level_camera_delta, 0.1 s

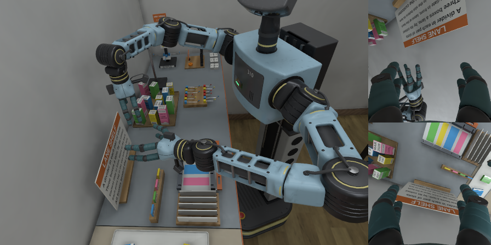R -257 511 615, 0 100 0, 30 0 -95, 112, tips 19 -66 131, 19 66 131, -19 66 131, -19 -66 131. L -187 514 454, -86 20 47, -50 -23 -83, 112, tips 19 66 131, 19 -66 131, -19 -66 131, -19 66 131. Base. Camera 1656, -8 70 71, 99 12 0

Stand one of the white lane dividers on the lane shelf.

R500500500500500500500 L547546569420574537500 B500500500
